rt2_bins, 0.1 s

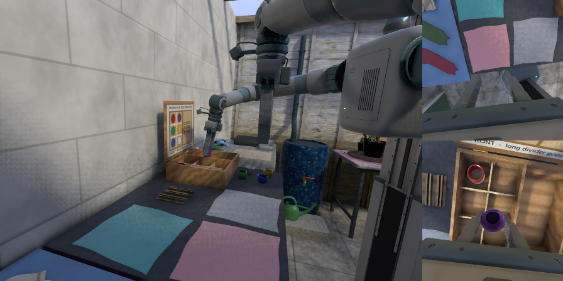R 638 -336 143, 16 -5 -99, -27 -96 0, 53. L 482 220 329, 0 0 -100, -27 -96 0, 59. Base. Camera 598 725 409, 2 -98 -19, -100 -3 4

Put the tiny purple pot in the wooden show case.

0 142 121 128 128 128 128 157 128 128 128 128 128 128 137 128 128 128
